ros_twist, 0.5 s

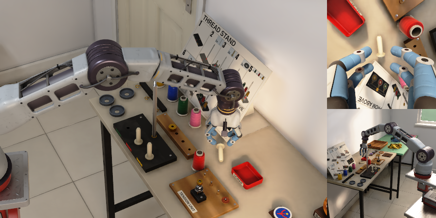R 313 -756 108, 14 -4 -99, 29 96 0, 34, tips 19 -25 146, 18 25 146, -18 25 147, -18 -25 146. Camera -892 -281 1363, 73 -17 -66, -20 -98 3

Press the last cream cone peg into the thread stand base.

twist: {linear: {x: 0.001, y: -0.008, z: -0.002}, angular: {x: 0.02, y: 0.05, z: 0.11}}
gripper: {position: 0.034}
thumb: {thumb_x: 0.000, thumb_y: 0.000, thumb_z: 0.000}
index: {index_x: 0.000, index_y: 0.000, index_z: 0.000}
middle: {middle_x: 0.000, middle_y: 0.000, middle_z: 0.000}
ring: {ring_x: 0.000, ring_y: 0.000, ring_z: 0.000}
